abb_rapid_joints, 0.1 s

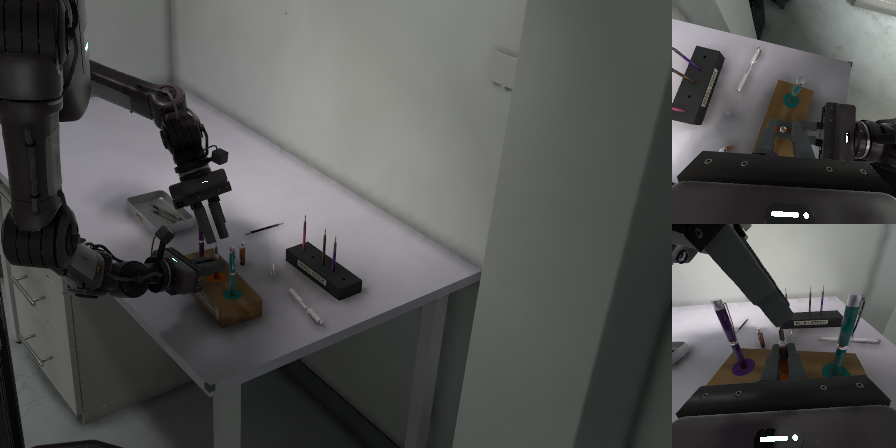R joints -3 6 -74 57 45 17 -154, 349 96 75, 84 50 -21, 51 -86 0, 10. L joints -13 37 -25 111 -43 -38 27, 349 98 140, 28 -43 -86, -83 -56 2, 22. Torso joints 899. Base. Camera 204 -1386 998, 22 85 -48, 97 -22 6
T_ROB_R: MoveAbsJ [-2.9,5.7,-74.5,57.1,45.4,17.3,-153.7], vmax, fine, tool0;
T_ROB_R: g_MoveTo 9.5;
T_ROB_L: MoveAbsJ [-13.3,36.6,-25.1,111.5,-42.6,-38.1,27.3], vmax, fine, tool0;
T_ROB_L: g_MoveTo 21.6;
Set_torso [899.5];
Set_base [0.0,0.0,0.0];

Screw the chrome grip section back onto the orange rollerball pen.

T_ROB_R: MoveAbsJ [-2.9,5.7,-74.4,57.1,45.3,17.4,-153.6], vmax, fine, tool0;
T_ROB_R: g_MoveTo 0.5;
T_ROB_L: MoveAbsJ [-11.9,34.1,-21.2,113.0,-50.4,-42.4,41.6], vmax, fine, tool0;
T_ROB_L: g_MoveTo 24.6;
Set_base [-0.1,-0.2,0.0];
